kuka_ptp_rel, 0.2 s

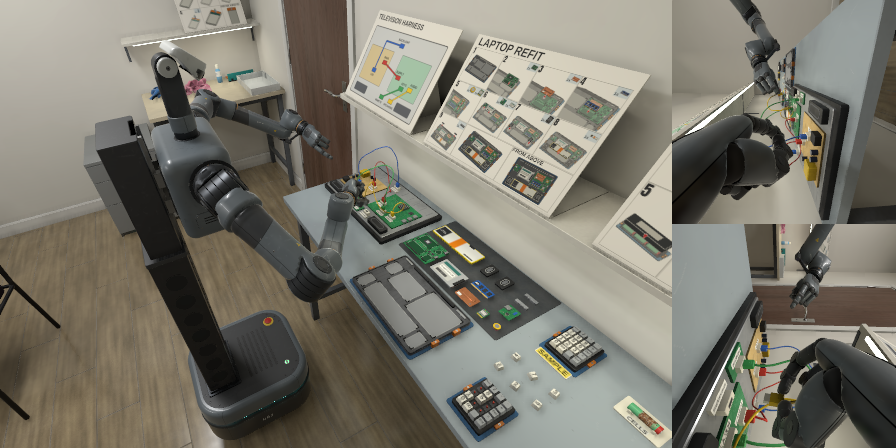R joints 25 60 -58 115 -26 -15 27, 564 -64 102, 83 8 -55, 8 96 26, 0, tips 17 34 108, 25 56 110, 6 45 63, -14 43 57. L joints 41 84 -71 86 1 47 11, 605 296 117, 71 -33 -62, 25 95 -21, 0, tips 35 -77 94, 30 -110 120, 6 -40 65, -13 -38 59. Torso joints 632. Base. Camera -11 -1042 877, 33 71 -62, 89 -46 -6

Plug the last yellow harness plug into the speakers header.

R: PTP_REL {A1 -1.58, A2 -2.21, A3 1.51, A4 -3.48, A5 -4.19, A6 3.80, A7 -2.77}
R: GRIP(0.4)
R: SET_thumb({thumb_x 1.1, thumb_y 4.0, thumb_z -3.0})
R: SET_index({index_x 0.0, index_y -4.0, index_z -3.0})
L: PTP_REL {A1 -0.05, A2 0.06, A3 0.03, A4 0.08, A5 0.03, A6 -0.03, A7 -0.04}
